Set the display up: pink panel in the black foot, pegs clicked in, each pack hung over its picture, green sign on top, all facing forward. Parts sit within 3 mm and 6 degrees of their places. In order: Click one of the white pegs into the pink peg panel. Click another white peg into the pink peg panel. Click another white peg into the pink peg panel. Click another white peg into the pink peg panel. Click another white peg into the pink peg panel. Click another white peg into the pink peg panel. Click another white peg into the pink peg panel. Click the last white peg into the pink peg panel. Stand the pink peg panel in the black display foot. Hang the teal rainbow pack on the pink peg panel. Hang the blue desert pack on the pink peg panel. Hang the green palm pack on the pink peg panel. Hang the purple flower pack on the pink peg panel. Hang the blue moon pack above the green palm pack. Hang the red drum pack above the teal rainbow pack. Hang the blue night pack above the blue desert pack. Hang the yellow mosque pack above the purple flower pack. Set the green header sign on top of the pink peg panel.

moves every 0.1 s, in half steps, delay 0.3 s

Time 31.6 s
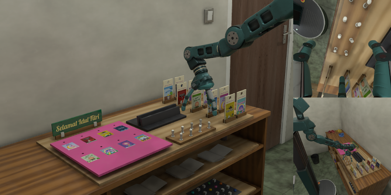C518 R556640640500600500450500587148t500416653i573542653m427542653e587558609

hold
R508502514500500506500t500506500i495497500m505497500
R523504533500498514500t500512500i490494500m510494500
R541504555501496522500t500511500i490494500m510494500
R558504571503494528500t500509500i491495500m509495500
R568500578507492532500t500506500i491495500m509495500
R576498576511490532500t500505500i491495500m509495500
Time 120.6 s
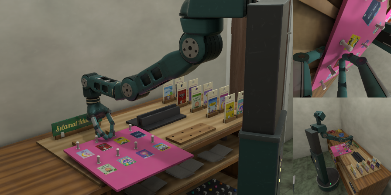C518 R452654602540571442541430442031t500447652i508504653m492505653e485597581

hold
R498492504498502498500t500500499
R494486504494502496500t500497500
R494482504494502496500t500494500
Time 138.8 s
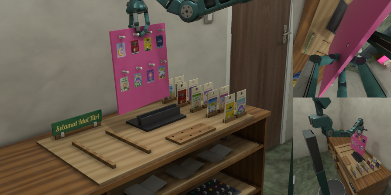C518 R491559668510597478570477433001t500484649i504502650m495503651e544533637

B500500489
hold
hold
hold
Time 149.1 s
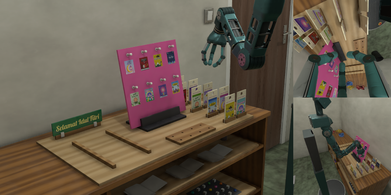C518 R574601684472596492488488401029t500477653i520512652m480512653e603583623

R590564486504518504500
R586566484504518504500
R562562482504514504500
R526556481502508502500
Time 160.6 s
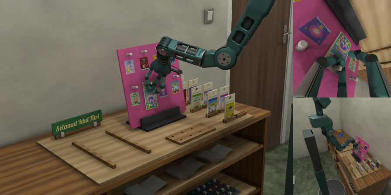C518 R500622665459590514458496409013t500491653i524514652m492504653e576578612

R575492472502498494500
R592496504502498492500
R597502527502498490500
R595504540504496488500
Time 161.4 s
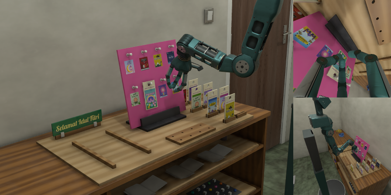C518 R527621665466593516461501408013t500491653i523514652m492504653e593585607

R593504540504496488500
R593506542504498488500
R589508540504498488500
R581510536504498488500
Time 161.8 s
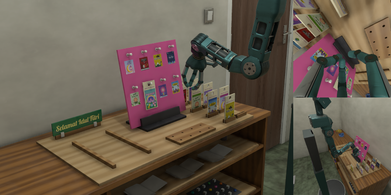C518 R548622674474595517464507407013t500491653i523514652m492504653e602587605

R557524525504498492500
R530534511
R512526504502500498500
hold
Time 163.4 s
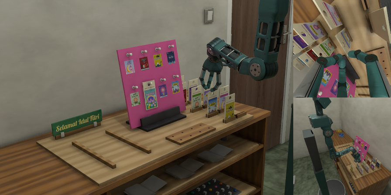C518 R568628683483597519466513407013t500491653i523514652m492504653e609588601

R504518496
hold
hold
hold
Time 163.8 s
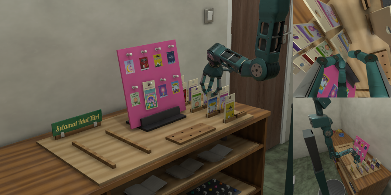C518 R569635682483597519467513407013t500491653i523514652m492504653e610588600

Ri492495502
Ri485492496
Ri484491494
Ri483490491
Ri484491491
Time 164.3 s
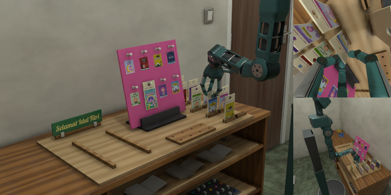C518 R569636681483597519466513407012t500491653i522513653m492504653e610588599

Rt500501499i484491488
Ri484491488m502499499
Rt500503498m503498499
Rt500504498m504497498
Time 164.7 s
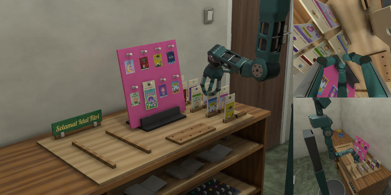C518 R569636681483597519467513407003t500491653i510506649m492505653e610588599

Rt500505497m506497497
Rt500506498m506496497
hold
R500494500
R496470500
R484444500502500500500
R456440499504500502500
R430452498506500502500
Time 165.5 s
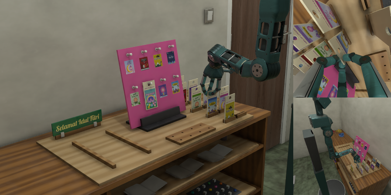C518 R569635681483597519467513407002t500491653i509505648m492505653e610588599

R416460498506500504500
R412462498506498504500
R414462498506498504500
R416464500504498502500
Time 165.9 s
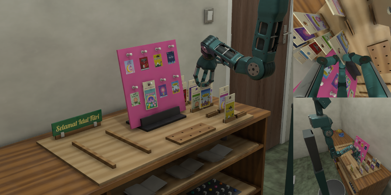C518 R558623681482596523466516407002t500491653i509505648m492505653e606587603

R418470510498498498500
R424480520494500492500
R445490523490500490500
R469498521490500492500
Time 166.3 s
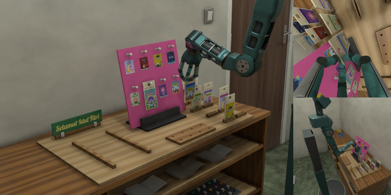C518 R540615682480594526467519407002t500491653i509505648m492505653e596585609

R490500512494500496500
R500500504
hold
hold
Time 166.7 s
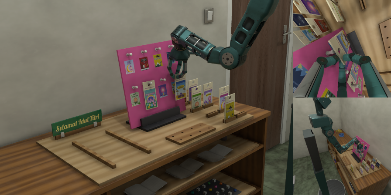C518 R530614686486597520468515406002t500491653i509505648m492505653e583579618

R498502504500498502500
R494504508
R492504512498498502500
R490502512496498500500
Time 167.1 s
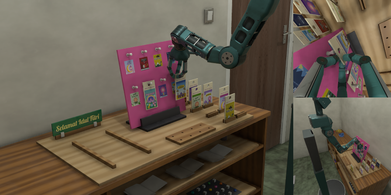C518 R530614686486597519468514406002t500491653i509505648m492505653e582579619

R488502512496500498500
R488504512498500496500
R488504512498500496500
R490504510
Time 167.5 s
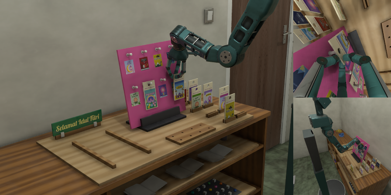C518 R529615689485597517470512405002t500491653i509505648m492505653e581578621

hold
R500502500
hold
hold
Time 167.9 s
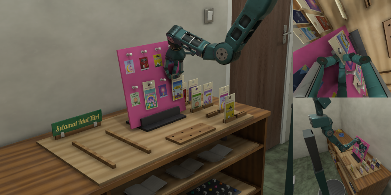C518 R526615691487598516470511405002t500491653i509505648m492505653e578575624

Rt500500499i501501497m501499499
Ri508505499
Rt500501499i508505499m502499498
Ri508505498m502499498
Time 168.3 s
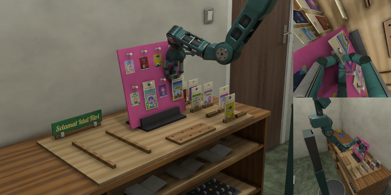C518 R526616691487598516470511405002t500491653i509505648m492505653e578575624

Ri511507501m501500500
Ri508505504
Ri503502504
Ri500500504
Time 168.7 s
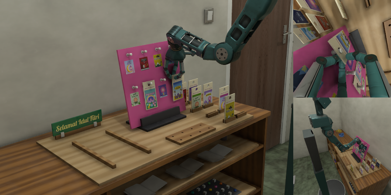C518 R526616691487598516470511405009t500491652i518510646m493504652e578575624

hold
hold
hold
R500494502504502506500
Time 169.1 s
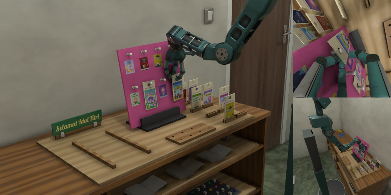C518 R526616691487598516470511405014t500491652i524514651m492504653e578575624

R500486502508504510500
R500482500512504512500
R500478500514504514500i500500501
R506474494512502514500
R514472488510500512500
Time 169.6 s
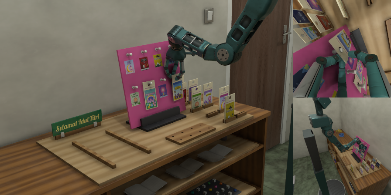C518 R526614691484597519468513406013t500491652i524514652m492504653e579576623

R527486479506500506500
R541504477
R542526485
R534542499
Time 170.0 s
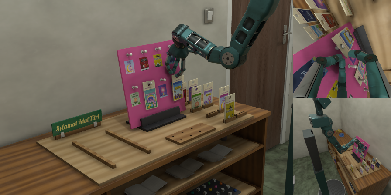C518 R527609690475593528465519408013t500491652i524514653m492504653e584580618

R518552510
R504552516498500498500
R491538520
R483520522
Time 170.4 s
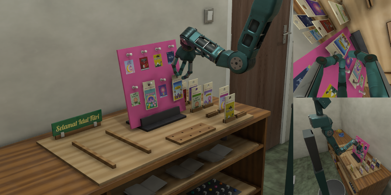C518 R535613687475592529465519408013t500491652i524514653m492504653e591583613

R483508520
R486504516
hold
R502498500
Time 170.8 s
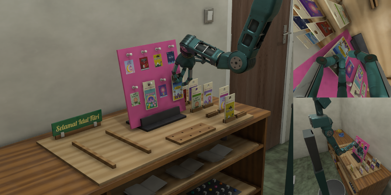C518 R535621691475593528465519408013t500491652i524514653m492504653e590583615

R523494477
R545490465498500498500
R560496492494500494500
R563504536490500492500
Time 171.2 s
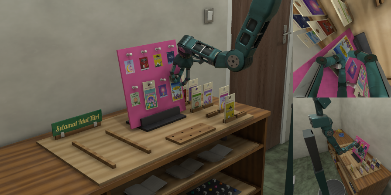C518 R533622693476593528465519408013t500491652i524514653m492504653e589582617

R556514565488500490500
R544522569490500490500
R527530549494500492500
R515534522496500496500
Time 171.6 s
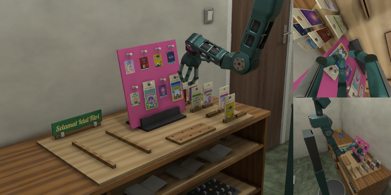C518 R544621692478594525466516408013t500491652i524514653m492504653e594584615

R506522504
hold
hold
hold
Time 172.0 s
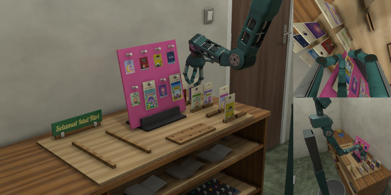C518 R551627703483597518466512407013t500491652i524514653m492504653e593581622

hold
hold
R502516498
R502532496502500500500
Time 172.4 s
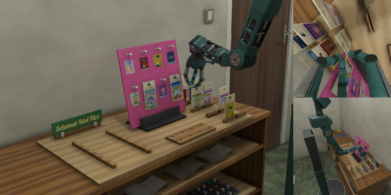C518 R551628702483597519466512407013t500491652i524514653m492504653e593581622

R504538494
R504532494
R504520496
hold
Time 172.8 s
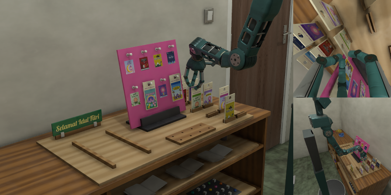C518 R551630702483597519466512407013t500491652i524514653m492504653e594582621

hold
hold
Ri492495501
Ri484491494
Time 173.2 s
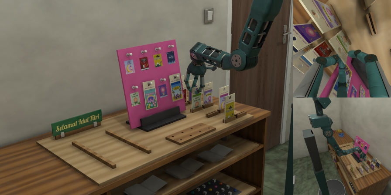C518 R552636701483597519466513407013t500491652i524514653m492504653e594582620

Ri483490493
Ri483490491
Ri485491491
Rt500501500i484491489
Ri484491489m502499499
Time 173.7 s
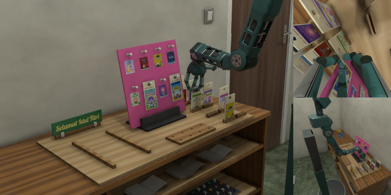C518 R552636701483597519466513407004t500491652i511506649m492504653e594582620

Rt500503500
Rm503498498
Rt500505499i485491489m504498497
Rt500506497m505497497
hold
R500494498
R494468492
R483444478
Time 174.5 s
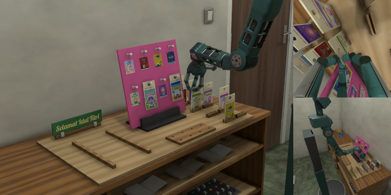C518 R552636701483597519466513407002t500491653i509505648m492505652e594582620

R465446453502500502500
R446466429
R432478420502500502500
R424480422504498502500
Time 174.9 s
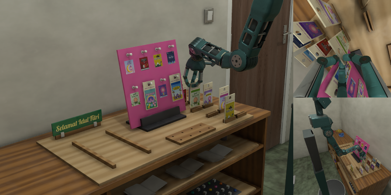C518 R549628698483597520466513407002t500491653i509505648m492505652e594582619

R422482426
R422484430502500502500
R422484432502500502500
R422484430
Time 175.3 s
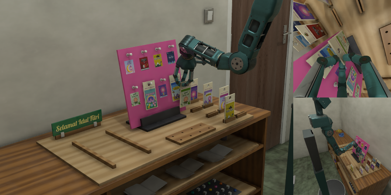C518 R535623682482596523467516407002t500491653i509505648m492505652e591583613

R420482428502498502500
R420484428
R420484430502500502500
R420482430502500502500
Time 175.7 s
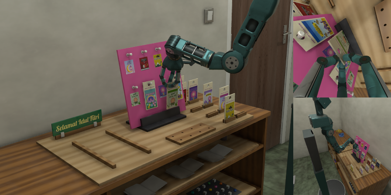C518 R518619667481595524467517407002t500492653i509505648m492505652e583581610

R422482428502498502500
R420484432502498500500
R419488444498500496500
R419490460494500494500
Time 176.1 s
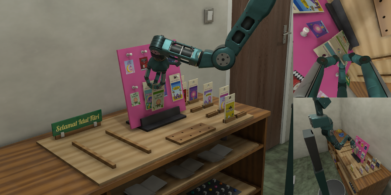C518 R503616654480594526467518408002t500492653i509505648m492505652e571577606

R440496488490500492500
R466502511488500490500
R488502516490498492500
hold
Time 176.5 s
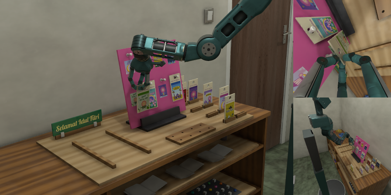C518 R483613642482595525468518407002t500492653i509505648m492505652e555566603

hold
hold
hold
hold
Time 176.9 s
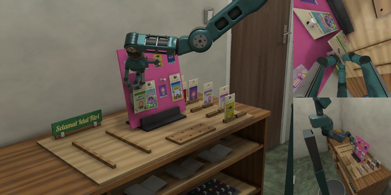C518 R481614644487597519469514406002t500492653i509505648m492505652e548558606

R498502500
hold
R500500500
hold
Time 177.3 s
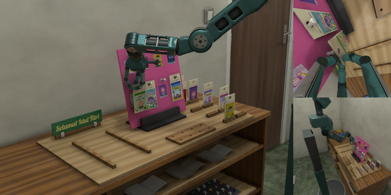C518 R481614644486597519469514406002t500492653i509505648m492505652e549558605

hold
R498502504498500502500
R494504510496502502500
R492504512496502502500
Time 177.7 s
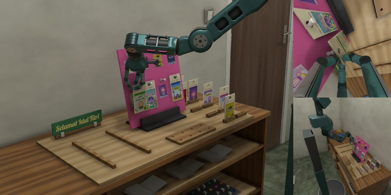C518 R481614644486597519469514406002t500492653i509505648m492505652e548558605

R490504512496500500500
R488504514496500498500
R486504514496500496500
R488504512
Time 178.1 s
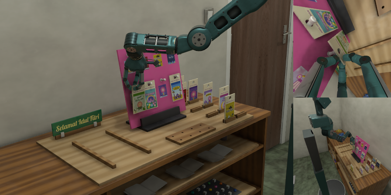C518 R480615645485597517468512406002t500492653i509505648m492505652e548557607

R492504508498500498500
hold
R500500502
hold
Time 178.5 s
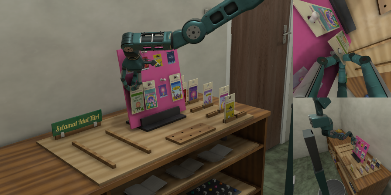C518 R477616648487598515469510406002t500492653i509505648m492505652e543550609

hold
Rt500500499i501501498m501499500
Rt500500498i508505499m502499500
Rt500501498i508505499m503498500
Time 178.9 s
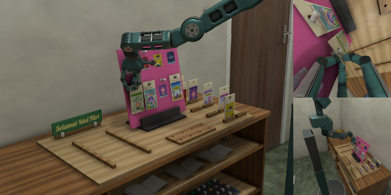C518 R477616648488598514468510406002t500492653i509505648m492505652e542548610

Ri508505498
Rt500501500i511506500m501500499
Ri508505503m500500499
Ri504502504
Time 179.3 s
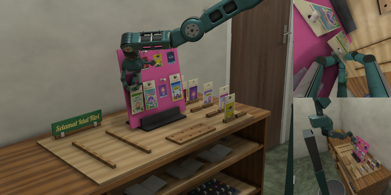C518 R477616648488598514468510406007t500491652i516509647m493504653e542548610

Ri500500504
Rt500501500i499500503
hold
hold
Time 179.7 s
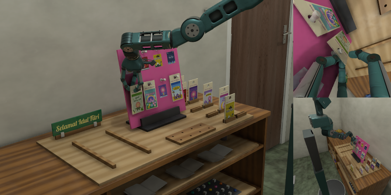C518 R477616648488598514468510406014t500491652i525514649m493504653e542548610

hold
R500494500506500504500
R500486500510502510500
R500484500512502514500
R502480500514502514500
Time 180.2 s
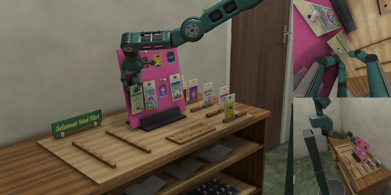C518 R477616648487598515468510406013t500491652i524514652m493504653e542548610

R504476496514502514500
R510472492514502512500
R526482483510500508500
R541498475
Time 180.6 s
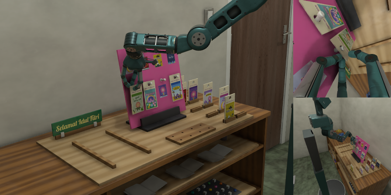C518 R477613649480595523466515407013t500491652i524514652m493504653e547556607

R544522483
R536540495
R522552507498502498500
R506554516496500498500
